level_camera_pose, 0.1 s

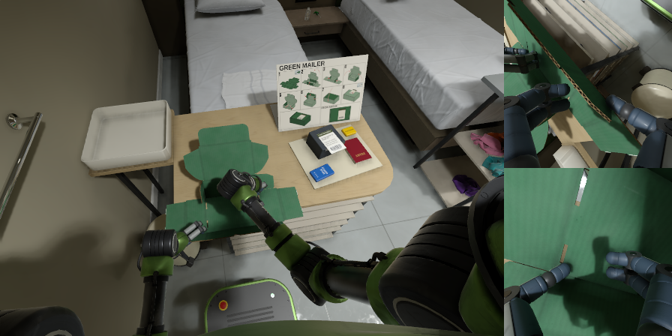R -6 861 390, -1 100 5, -82 2 -57, 46, tips 0 -32 129, 12 31 130, -12 31 131. L -199 836 239, 39 75 53, -63 64 -45, 46, tips 0 32 130, 12 -31 131, -12 -31 131. Base. Head -10 58. Camera 864, 0 85 53, 100 0 0
R498715347499600505418502443046t500500500i500500500m500500500 L450709310539575553437564455046t500500500i500500500m500500500 B500500500 E500500

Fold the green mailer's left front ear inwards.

R499718347499600505418502443054t500497502i500510506 L452707316545576547431563464046t500499501 E501500
